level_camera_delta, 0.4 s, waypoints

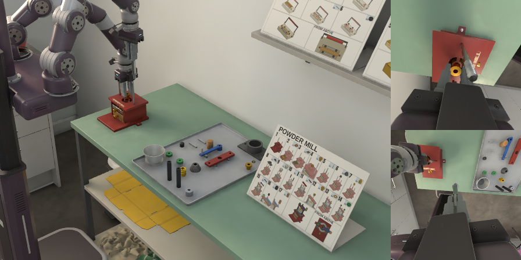R -257 1041 2281, 0 100 0, 82 0 -58, 10. L -309 1304 2458, 0 100 0, -77 0 -63, 26. Base. Camera 2276, 0 52 85, 100 0 0

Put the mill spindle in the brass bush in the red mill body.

R500500501500500500490 L499503499500500500474 B500500500
